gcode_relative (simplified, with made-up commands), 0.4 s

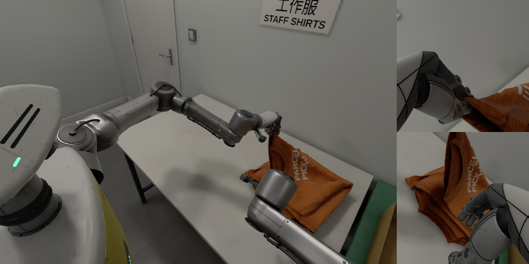R 588 -70 192, 0 0 -100, 97 26 0, 54, tips 13 16 134, 24 86 136, 6 86 135, -11 86 131. L 812 140 254, 50 1 -87, -87 -1 -50, 0, tips 17 -43 134, 26 -55 136, 7 -52 136, -11 -51 131. Base. Camera 193 -257 792, 39 67 -63, 86 -51 -2

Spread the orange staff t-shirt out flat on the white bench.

T1 G91 G1 X17.0 Y59.8 Z-6.4 A0.1 B0.0 C-0.2 S53.1
T2 G91 G1 X35.9 Y7.3 Z32.1 A0.1 B4.2 C-0.1 S0.1
